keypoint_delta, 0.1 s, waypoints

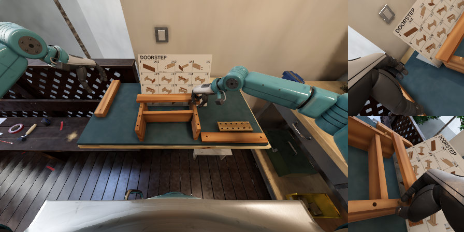R 119 425 419, -3 100 4, -77 -5 64, 5, tips 15 31 124, 16 60 125, 7 43 74. L -333 306 422, 0 100 0, -32 0 -95, 72, tips 15 -3 124, 21 -90 125, 4 -90 125. Base. Head 0 52. Camera 583, 0 78 62, 100 0 0

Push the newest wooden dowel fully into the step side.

R502530499511499487505501493t500500500i499507503m500499499 L501500502501500505500500496t500500500i500500500m500501500 B500500500 E503495
